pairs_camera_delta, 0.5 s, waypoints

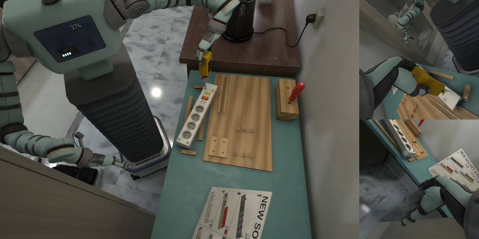R -254 177 750, 9 50 86, 99 4 -13, 81, tips 13 -10 103, 18 89 104, 3 90 105. L 102 -248 793, 10 50 86, 67 -68 32, 37, tips 12 -14 104, 18 -64 105, 4 -63 105. Base. Camera 819, -9 -50 -86

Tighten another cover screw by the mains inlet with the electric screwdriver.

R: position x=-1 y=+0 z=+0 rotation rx=+0.4 ry=+0.3 rz=+0.6 thumb thumb_x=+0 thumb_y=+0 thumb_z=+0 | L: position x=+4 y=-3 z=-1 rotation rx=+0.4 ry=+2.0 rz=+3.7 grip=-15 thumb thumb_x=+3 thumb_y=-23 thumb_z=-5 index index_x=+0 index_y=+17 index_z=-4 middle middle_x=+0 middle_y=+6 middle_z=-2 | base forward=+0 left=+0 turn_left=+0.0
